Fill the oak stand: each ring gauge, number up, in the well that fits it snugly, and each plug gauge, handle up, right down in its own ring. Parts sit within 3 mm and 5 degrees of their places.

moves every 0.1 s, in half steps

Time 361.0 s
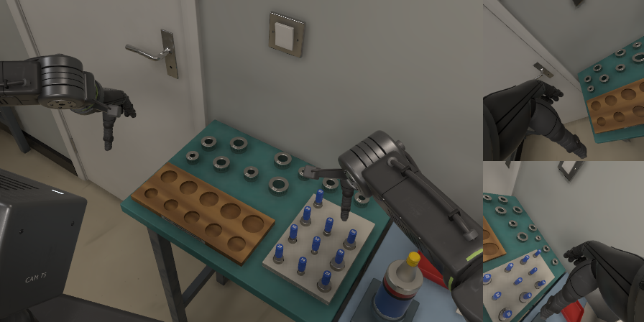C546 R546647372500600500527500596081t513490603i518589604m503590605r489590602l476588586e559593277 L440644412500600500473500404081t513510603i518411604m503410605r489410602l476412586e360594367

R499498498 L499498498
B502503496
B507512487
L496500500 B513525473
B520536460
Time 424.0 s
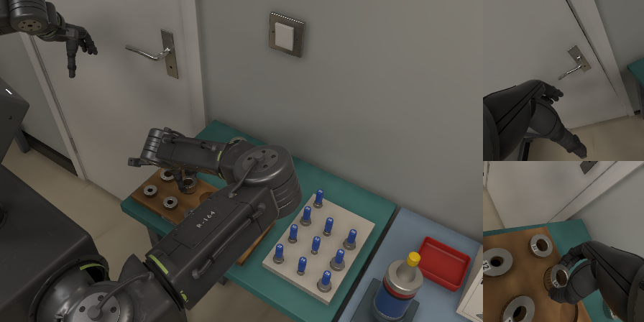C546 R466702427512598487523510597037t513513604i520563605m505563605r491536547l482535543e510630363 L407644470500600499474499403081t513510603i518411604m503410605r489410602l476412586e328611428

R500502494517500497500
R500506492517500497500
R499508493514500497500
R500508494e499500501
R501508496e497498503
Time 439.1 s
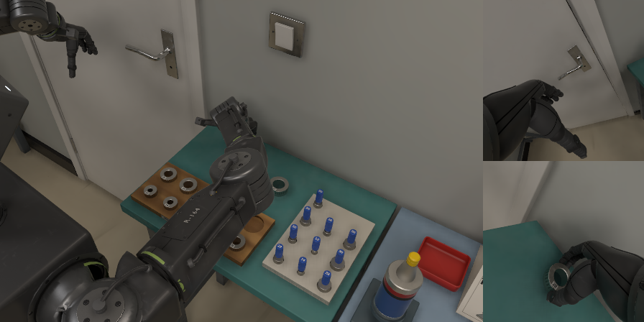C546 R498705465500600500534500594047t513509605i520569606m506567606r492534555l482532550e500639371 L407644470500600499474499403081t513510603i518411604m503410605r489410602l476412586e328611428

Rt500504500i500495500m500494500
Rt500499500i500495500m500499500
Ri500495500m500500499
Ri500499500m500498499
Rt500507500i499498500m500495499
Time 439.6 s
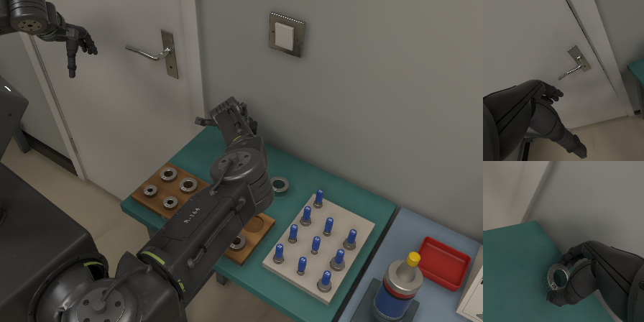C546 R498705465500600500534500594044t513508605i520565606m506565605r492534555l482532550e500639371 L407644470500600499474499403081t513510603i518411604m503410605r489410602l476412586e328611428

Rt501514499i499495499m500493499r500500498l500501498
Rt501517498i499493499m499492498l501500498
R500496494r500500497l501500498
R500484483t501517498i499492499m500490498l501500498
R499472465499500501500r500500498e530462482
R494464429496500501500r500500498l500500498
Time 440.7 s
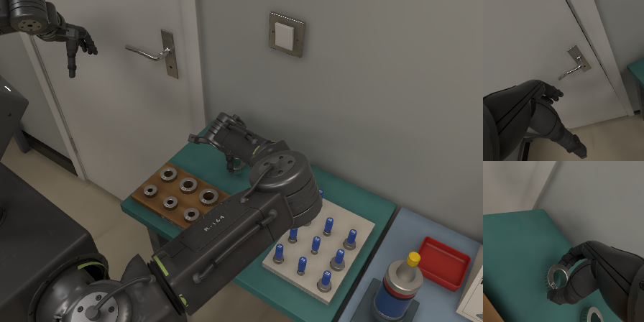C546 R496699439499600497535504594041t513510605i520563606m506564606r492534549l482533544e517625354 L407644470500600499474499403081t513510603i518411604m503410605r489410602l476412586e328611428

R486496356490500504500e551472415
R487496360490500504500t500516497r499501499l500501499e547478414
R490496374492500503500e537484424
R492496398e527490439
R494496435494500503500
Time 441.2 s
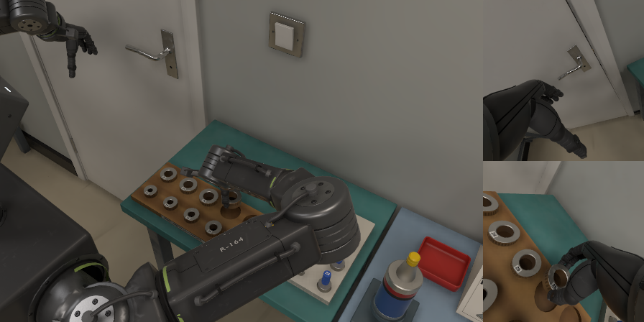C546 R493699412497600492535508593041t513510604i520563606m506564606r491534548l482534543e527621337 L407644470500600499474499403081t513510603i518411604m503410605r489410602l476412586e328611428

R497498466
Rt500517498m499491497r500501499l500501500
hold
hold
hold
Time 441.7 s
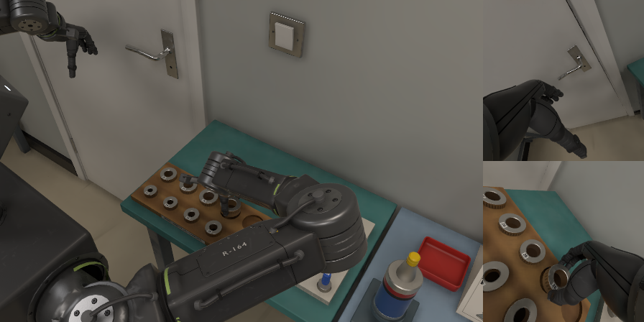C546 R493699408496599490535511593041t512510604i520563606m505564605r491535547l482535543e528620335 L407644470500600499474499403081t513510603i518411604m503410605r489410602l476412586e328611428

R499504499501500499500
R497512500501498499500
R499514501
R499512501
R501506501
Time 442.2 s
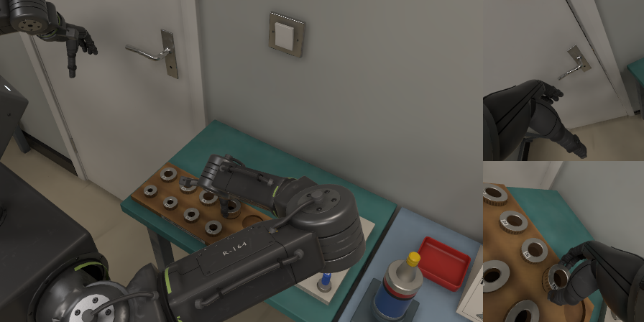C546 R493701409497599490534510593041t512510604i520563606m505564605r491535547l482535543e528622336 L407644470500600499474499403081t513510603i518411604m503410605r489410602l476412586e328611428

R503502503501500499500
R501502501508500497500
R499502496514500494500
R499504493517500494500
R497506492514500494500
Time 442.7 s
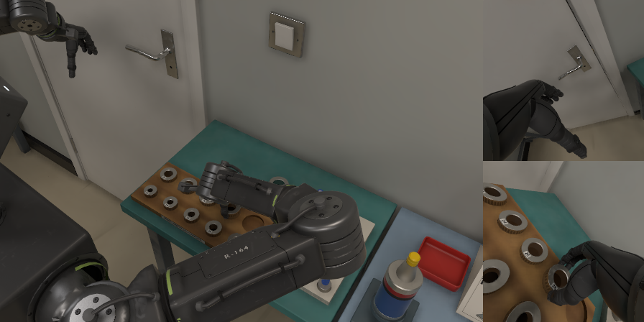C546 R493702409500600498534502594041t512509604i520563606m505564605r491535547l482535543e528624335 L407644470500600499474499403081t513510603i518411604m503410605r489410602l476412586e328611428

R499508493510500496500
R499506493
hold
hold
hold
R500500497500498500500t500509499i500497499m500496499
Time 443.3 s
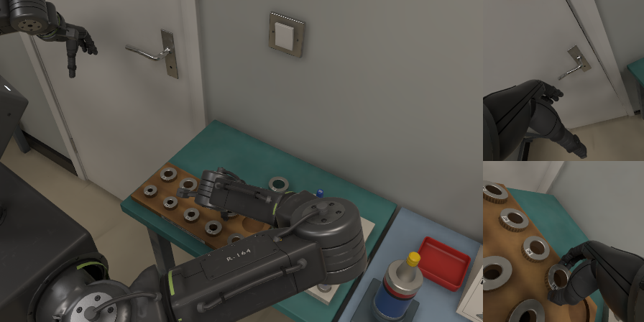C546 R493703408501600501534499594041t512510604i520563606m505564605r491535547l482535543e529626334 L407644470500600499474499403081t513510603i518411604m503410605r489410602l476412586e328611428

R500500497500496500500t500499500i500499500m500499500
R500500497500494500500i500501500m500501500
R500496497500494500500t500498500i500501500m500501500
R503482500501494501500t500498500i500502500m500502500e499480496
R510464504501492501500t500497500i500503500m500503500e499468490
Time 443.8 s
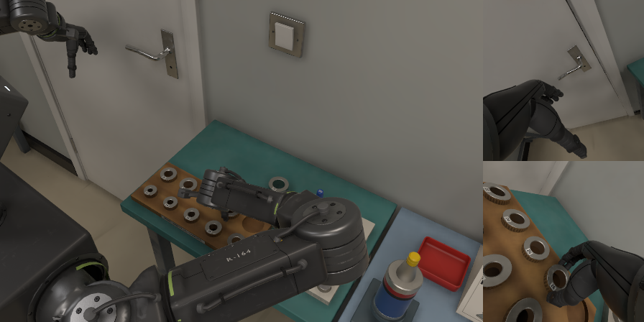C546 R493702409501600501530499595047t512506604i520565606m505566606r491535547l482535543e529626333 L407644470500600499474499403081t513510603i518411604m503410605r489410602l476412586e328611428

R533462518500488500500t500493500i500511500m500509500r500500502l500500501
R557472534500486500500t500493500i500511500m500510500r500499503l500498504
R582492551499484501500t500497500m500507500r500498504l500499503
R596504559499482501500t500501500r500499505
R603510564500480500500l500500501e496514518
